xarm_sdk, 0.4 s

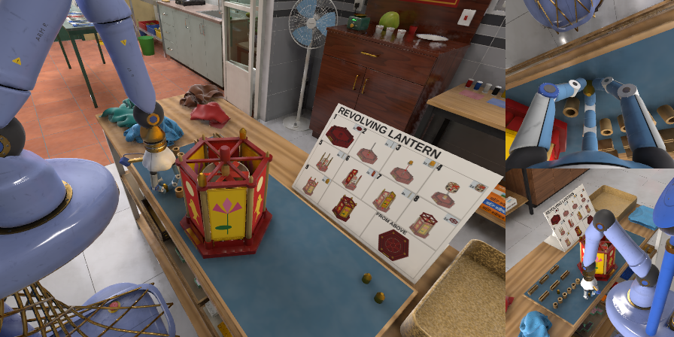R 358 55 825, 0 0 -100, 77 64 0, 11, tips 0 -14 146, 11 7 146, -11 7 146. Base. Camera 187 -594 1396, 49 61 -62, 80 -60 4
arm.set_servo_cartesian([357.6, 54.8, 824.8, 180.0, 0.0, 130.1])
arm.set_gripper_position(66)
arm.move_thumb(0.0, -14.4, 145.9)
arm.move_index(11.3, 6.5, 146.1)
arm.move_middle(-11.1, 7.0, 145.9)
base.move(0.0, 0.0, 0.0)

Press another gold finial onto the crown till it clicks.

arm.set_servo_cartesian([357.2, 54.3, 843.4, 180.0, 0.0, 130.1])
arm.set_gripper_position(0)
arm.move_thumb(0.0, 0.8, 137.6)
arm.move_index(-7.4, -4.6, 134.3)
arm.move_middle(7.4, -4.3, 134.2)
base.move(0.0, 0.2, 0.0)
